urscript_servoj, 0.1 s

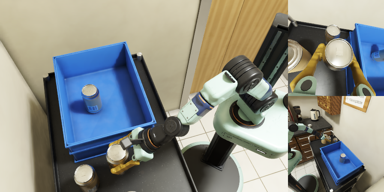R joints 34 28 105 -92 14 -75, 408 -304 1005, 45 -60 -65, -80 -60 0, 62. Torso joints 729. Camera 624 -89 1754, -50 -27 -82, -47 88 -1
servoj([0.5998, 0.4945, 1.8250, -1.6010, 0.2456, -1.3165])
rq_move(96)
set_torso([0.729])

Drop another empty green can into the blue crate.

servoj([0.6128, 0.4009, 1.7442, -1.0028, 0.3105, -1.9348])
rq_move(107)
